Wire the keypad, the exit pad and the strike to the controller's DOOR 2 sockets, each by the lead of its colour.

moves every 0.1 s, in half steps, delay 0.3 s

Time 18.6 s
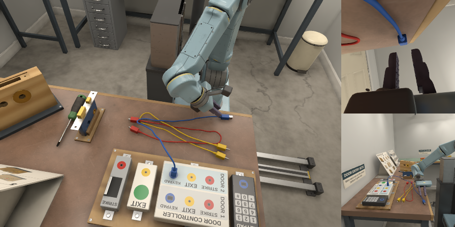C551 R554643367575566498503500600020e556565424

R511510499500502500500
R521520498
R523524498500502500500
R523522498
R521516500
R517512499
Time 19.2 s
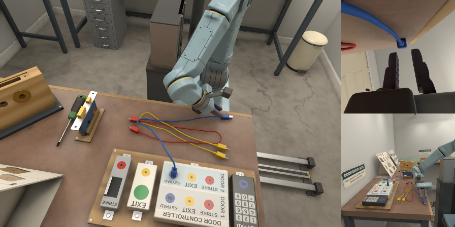C551 R556646367577564497504500600020e556565423

R508508500
R502504501
hold
R500500500500500500480
hold
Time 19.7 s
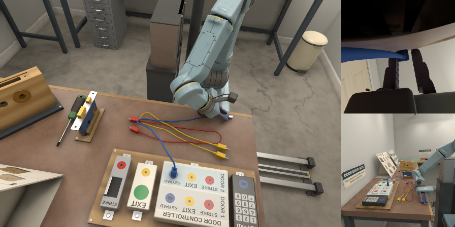C551 R561650367577564497504500600020e557566422

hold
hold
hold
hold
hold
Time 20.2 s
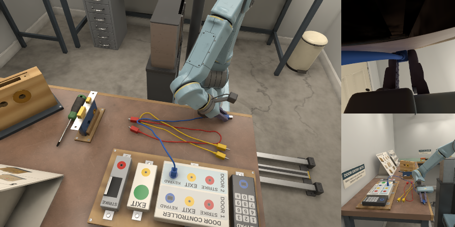C551 R561650367577564497504500600014e557566422

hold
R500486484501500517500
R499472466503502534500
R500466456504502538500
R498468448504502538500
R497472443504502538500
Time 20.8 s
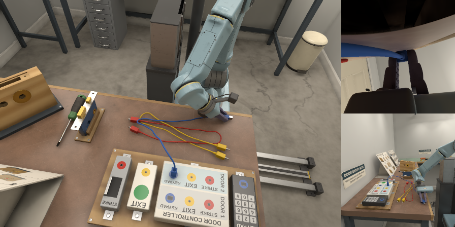C551 R561650367576565497505500600014e558565423

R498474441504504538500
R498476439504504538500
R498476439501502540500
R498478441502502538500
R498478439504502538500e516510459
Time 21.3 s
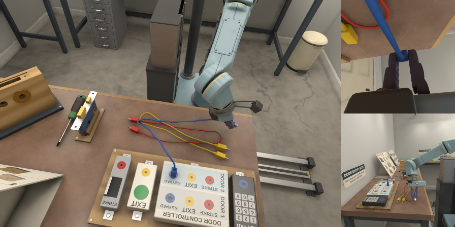C551 R561641352544590499507498600015e561565425

R498480439504502538500
R496480439504502538500
R499480437504502538500
R499484437504502538500
R498484439504502538500
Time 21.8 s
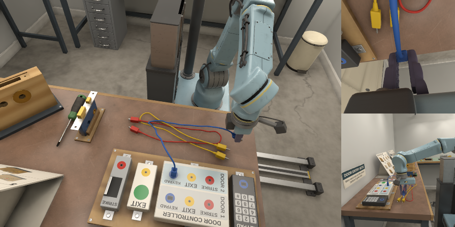C551 R560634335509600501509498600014e566567414

R497486435503502540500
R497490437502502538500
R499496437504502538500
R497504443504502538500
R497512451504502538500
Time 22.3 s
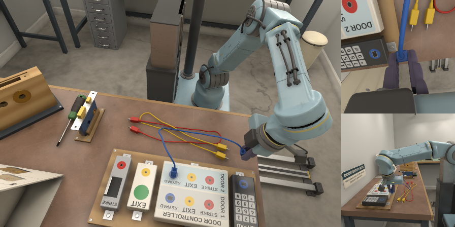C551 R560630320476597505512498599014e576575397

R496516470503500534500
R497518487503500528500
R497510497
R501504498501500504500
hold
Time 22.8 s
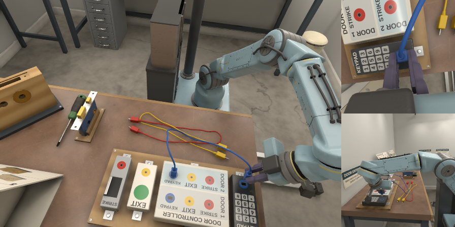C551 R560631304442581508514500599014e587588382

hold
hold
R502504501
R504508501
R504510501
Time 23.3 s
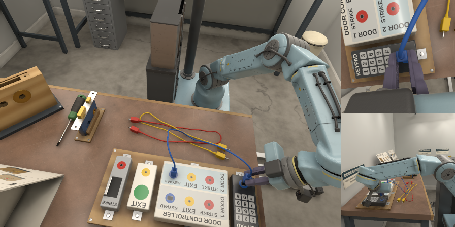C551 R559632304436576509514500599014e589589381

R504512501
R504512501
R502512501
R500512500
R500512500
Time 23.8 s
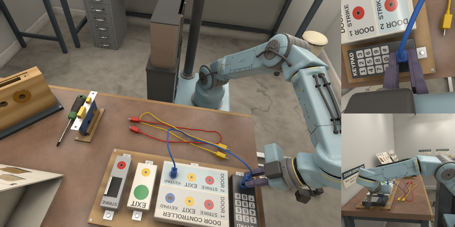C551 R560635304436577509514500599014e589589381

hold
hold
hold
R500508500
R500514500
R500518500
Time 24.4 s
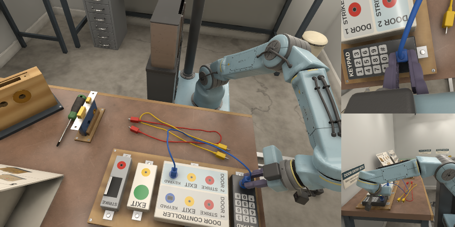C551 R560637304436576509514500599014e590589381

R500518500
R500522500
R500526500
hold
hold
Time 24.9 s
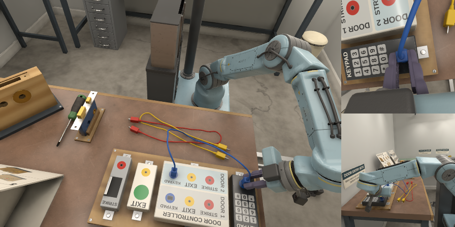C551 R561639304436576509514500599014e590590380

R498512499
R498506499
R498502499
R498500499
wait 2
R500500500500500500510
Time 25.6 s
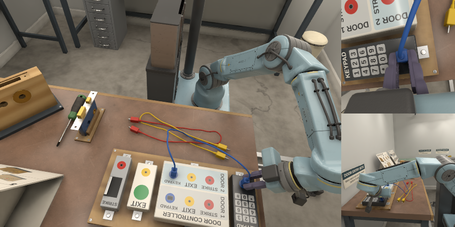C551 R561639304436576509514500599014e590590380

R500500500500500500506
hold
hold
R502496499
R507488496
R518476495
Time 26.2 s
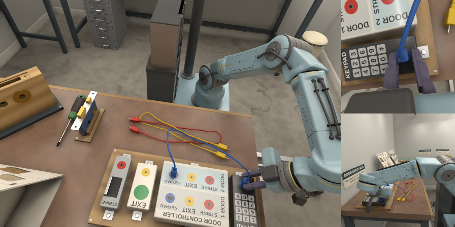C551 R560639304436576509514500599020e590590380

R531464494
R535456495498500493500
R535456495494502478500
R529452500490506468500
R528450504489506466500e467482507
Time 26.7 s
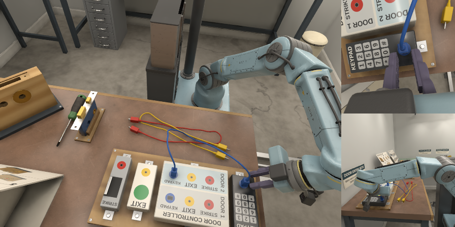C551 R564634303436576509514500599020e592591380

R521450514489504466500
R509452527491504466500
R497468541491504466500
R483490547491506466500
R474506549491506466500
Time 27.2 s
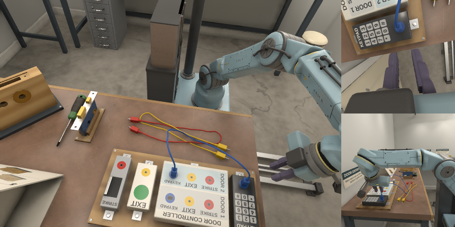C551 R572622303456590505518503598020e585587382

R469516545489504466500
R467522543489504466500
R468526541491504466500
R468528539491504466500
R468530539491504466500
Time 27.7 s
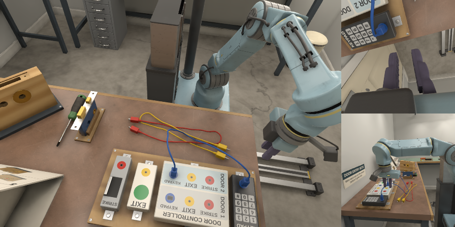C551 R567618316490599496524506597020e574574399

R467532536491504466500
R468532535491506464500
R468532533491506466500
R468534535491504466500
R470536533491504466500
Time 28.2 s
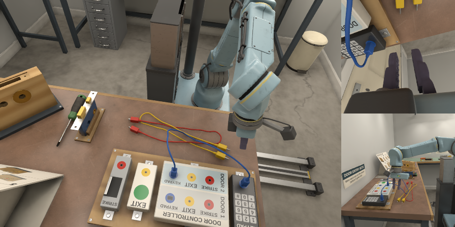C551 R558627326522597487530506595020e564568412

R471538531491504466500
R474538528491504466500
R477536523491504466500
R485530517490504468500
R493524509493504473500
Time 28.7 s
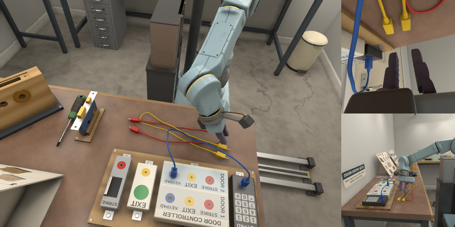C551 R550636335551583477537503593020e558567416

R499514504495502482500
hold
R500502500501500498500
R500500500
hold
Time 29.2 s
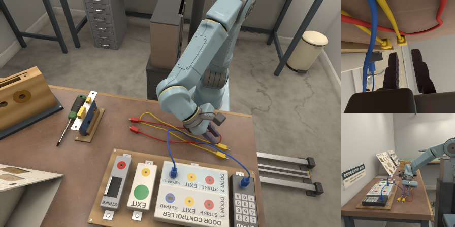C551 R546643339569566469540500591020e553569411

R505504497
R513516491500496500500
R522524488
R524524488
R521518491
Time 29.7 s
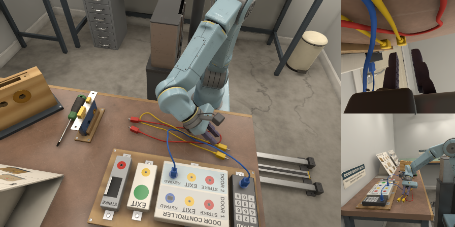C551 R546644339570564469541500591020e553569411

R516514494
R512510495
R505506497
hold
R500502500
